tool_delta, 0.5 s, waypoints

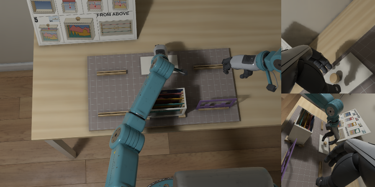R 341 1223 464, 0 100 0, -92 0 39, 40, tips 15 20 125, 21 75 126, 4 75 126. L 84 1373 571, -1 100 0, 6 0 -100, 42, tips 15 -18 124, 21 -75 126, 4 -75 125. Base. Camera 1429, 0 95 30, 100 0 0

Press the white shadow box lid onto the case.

R500500500500500500501t500500500i500500500m500500500 L499499519500500500492t500495500i500504500m500502500 B500500500
